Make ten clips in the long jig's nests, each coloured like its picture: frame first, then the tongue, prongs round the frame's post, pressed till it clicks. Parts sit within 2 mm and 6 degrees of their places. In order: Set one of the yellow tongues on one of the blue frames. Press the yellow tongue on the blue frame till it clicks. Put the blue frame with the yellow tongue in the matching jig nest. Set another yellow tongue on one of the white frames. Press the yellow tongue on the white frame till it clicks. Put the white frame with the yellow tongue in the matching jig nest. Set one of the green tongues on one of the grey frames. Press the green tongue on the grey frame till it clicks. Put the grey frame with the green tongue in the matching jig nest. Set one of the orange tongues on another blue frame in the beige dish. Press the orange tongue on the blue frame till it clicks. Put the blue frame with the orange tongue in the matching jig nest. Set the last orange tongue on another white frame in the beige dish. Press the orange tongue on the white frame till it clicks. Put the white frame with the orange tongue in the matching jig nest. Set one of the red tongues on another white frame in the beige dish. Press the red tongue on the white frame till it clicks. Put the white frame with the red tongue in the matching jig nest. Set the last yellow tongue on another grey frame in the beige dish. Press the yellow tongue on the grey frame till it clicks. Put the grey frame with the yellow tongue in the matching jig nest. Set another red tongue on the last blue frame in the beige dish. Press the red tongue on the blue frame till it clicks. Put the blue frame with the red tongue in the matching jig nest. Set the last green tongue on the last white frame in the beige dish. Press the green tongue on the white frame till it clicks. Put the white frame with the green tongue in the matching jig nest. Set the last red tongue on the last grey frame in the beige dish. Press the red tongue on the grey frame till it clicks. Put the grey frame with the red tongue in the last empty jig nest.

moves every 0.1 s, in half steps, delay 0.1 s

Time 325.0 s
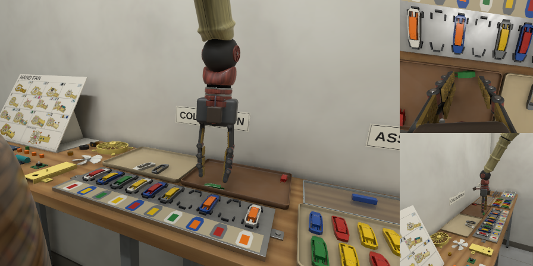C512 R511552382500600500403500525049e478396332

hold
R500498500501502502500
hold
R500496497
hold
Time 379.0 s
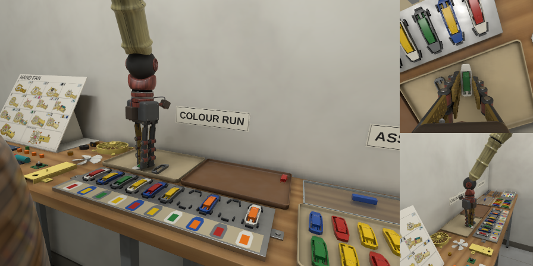C512 R460558411500600500426500568023e448404350

hold
R500478497
R502460496500502500500
R507460490500514500500
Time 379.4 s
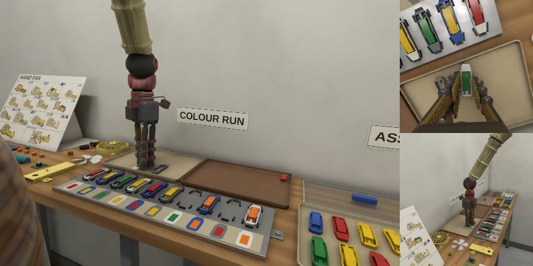C512 R460555412501600500426500568022e448401349

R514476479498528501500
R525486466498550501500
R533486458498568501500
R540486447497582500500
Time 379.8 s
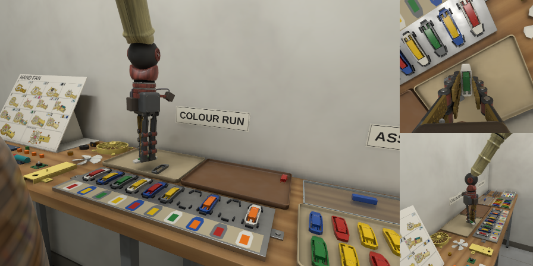C512 R463551408500600500441500581022e450398346

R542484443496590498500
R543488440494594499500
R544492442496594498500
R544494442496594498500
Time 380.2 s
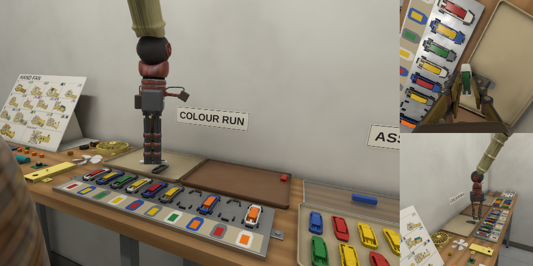C512 R472549395499600498509502600023e456393339

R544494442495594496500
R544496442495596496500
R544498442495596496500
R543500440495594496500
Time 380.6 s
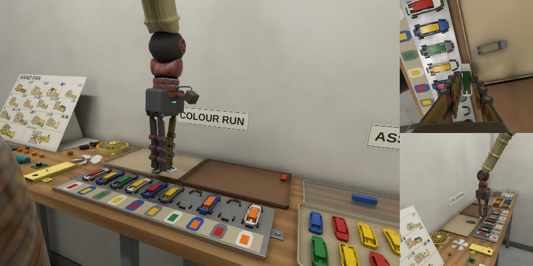C512 R481548384498600496570504572023e462390334

R544500442495594496500
R544502442494594495500
R542506443494592495500
R539506448494586495500
